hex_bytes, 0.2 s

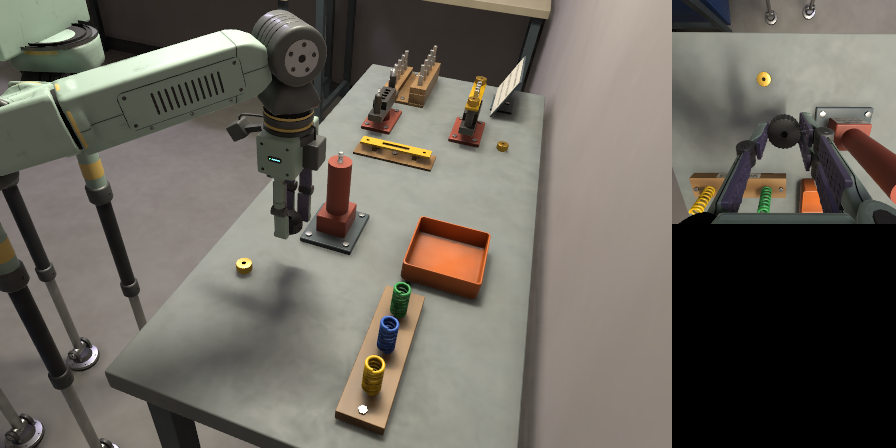R -45 444 565, 0 100 0, 34 0 94, 38. Base. Camera 1394, 3 63 78, 100 -5 0

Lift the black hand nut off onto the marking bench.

8027FCA17802800902C29800800800
